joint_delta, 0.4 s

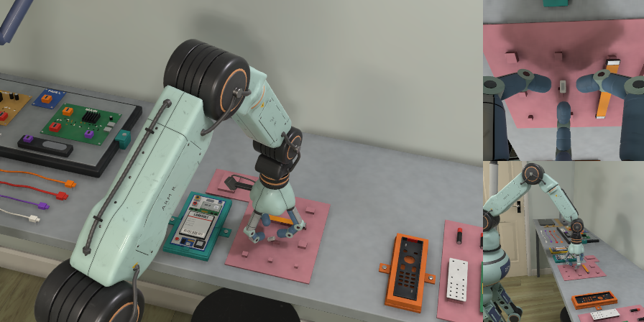R joints 1 36 101 0 36 13, 496 -10 875, 0 0 -100, 97 -25 0, 33, tips 0 -24 133, 22 13 132, -21 12 133. Torso joints 290. Base. Camera -501 -532 1989, 66 40 -63, 54 -84 4

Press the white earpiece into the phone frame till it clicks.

R497511502500487498499t500501500i500500500m501500500
